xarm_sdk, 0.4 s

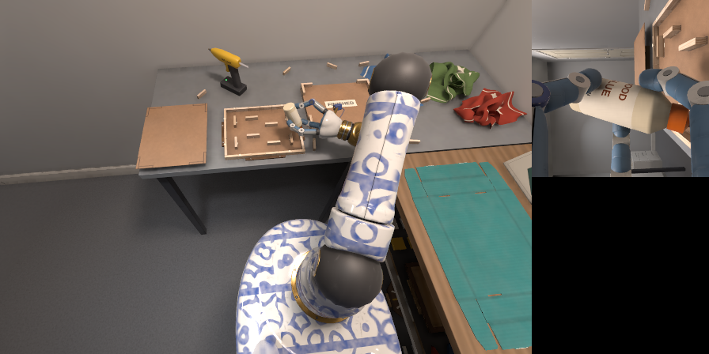R 563 -7 109, 51 86 -5, -45 22 -86, 42, tips 0 -27 146, 23 14 146, -28 18 146. Base. Head -6 60. Camera 7 144 701, 49 -5 -87, -10 -100 0
arm.set_servo_cartesian([562.7, -6.6, 108.7, -93.0, 30.0, -32.1])
arm.set_gripper_position(254)
arm.move_thumb(0.0, -27.2, 146.3)
arm.move_index(23.0, 14.0, 146.0)
arm.move_middle(-28.4, 17.7, 146.3)
base.move(0.0, 0.0, 0.0)
head.move(-5.7, 60.3)

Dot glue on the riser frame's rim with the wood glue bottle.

arm.set_servo_cartesian([594.0, -37.7, 171.9, -89.0, 37.7, -38.1])
arm.set_gripper_position(166)
arm.move_thumb(0.0, -24.4, 145.5)
arm.move_index(20.0, 14.8, 145.4)
arm.move_middle(-19.8, 11.2, 143.9)
